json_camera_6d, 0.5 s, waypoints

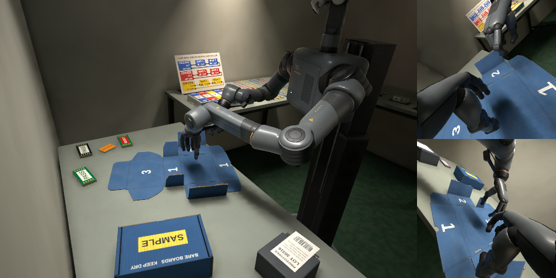R 30 -23 1211, -13 93 34, -65 18 -74, 28, tips 17 16 108, 27 77 109, 6 44 75, -13 40 67. L -65 52 1083, -1 89 46, 35 43 -83, 55, tips 17 -8 124, 27 -79 125, 6 -80 125, -16 -81 121. Base. Camera 644, 3 -89 -46
{"right": {"position": [0.030, -0.023, 1.211], "rotation": [0.746, 0.318, -0.585, -0.653, 0.176, -0.737], "gripper": 0.028, "thumb": [0.017, 0.016, 0.108], "index": [0.027, 0.077, 0.109], "middle": [0.006, 0.044, 0.075], "ring": [-0.013, 0.040, 0.067]}, "left": {"position": [-0.065, 0.052, 1.083], "rotation": [0.937, -0.149, 0.318, 0.350, 0.432, -0.831], "gripper": 0.055, "thumb": [0.017, -0.008, 0.124], "index": [0.027, -0.079, 0.125], "middle": [0.006, -0.080, 0.125], "ring": [-0.016, -0.081, 0.121]}, "base": [0.000, 0.000, 0.000]}

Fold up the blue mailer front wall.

{"right": {"position": [0.073, 0.018, 1.197], "rotation": [0.410, 0.423, -0.808, -0.900, 0.041, -0.435], "gripper": 0.028, "thumb": [0.017, 0.016, 0.108], "index": [0.027, 0.076, 0.108], "middle": [0.006, 0.044, 0.075], "ring": [-0.013, 0.041, 0.066]}, "left": {"position": [-0.083, 0.065, 1.159], "rotation": [0.936, -0.145, 0.321, 0.351, 0.435, -0.829], "gripper": 0.050, "thumb": [0.017, -0.013, 0.123], "index": [0.026, -0.080, 0.124], "middle": [0.006, -0.080, 0.124], "ring": [-0.016, -0.081, 0.121]}, "base": [0.000, 0.000, 0.000]}
